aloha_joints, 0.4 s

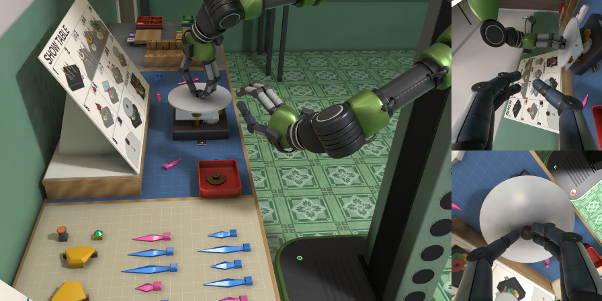R joints -21 0 85 -37 -69 -110, 488 -128 105, 0 0 -100, -76 65 0, 19, tips 0 -20 144, 12 15 146, -12 17 146. L joints 15 -21 84 70 -58 -105, 402 84 185, 60 -78 18, 11 -14 -98, 17, tips 0 18 146, 12 -17 147, -12 -16 146. Torso joints 825. Base. Camera 528 928 625, -9 -83 -56, -100 9 2
[0.259, -0.375, 1.473, 1.224, -1.018, -1.840, 0.14, 0.000, 0.018, 0.146, 0.012, -0.017, 0.147, -0.012, -0.016, 0.146, -0.372, 0.006, 1.489, -0.649, -1.198, -1.917, 0.15, 0.000, -0.020, 0.144, 0.012, 0.015, 0.146, -0.012, 0.017, 0.146, 0.825, 0.000, 0.000, 0.000]

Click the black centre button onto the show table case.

[0.259, -0.375, 1.473, 1.223, -1.018, -1.840, 0.14, 0.000, 0.018, 0.145, 0.012, -0.017, 0.147, -0.012, -0.016, 0.146, -0.372, 0.006, 1.490, -0.649, -1.199, -1.918, 0.28, 0.000, -0.028, 0.145, 0.012, 0.027, 0.146, -0.012, 0.027, 0.146, 0.825, 0.000, 0.000, 0.000]
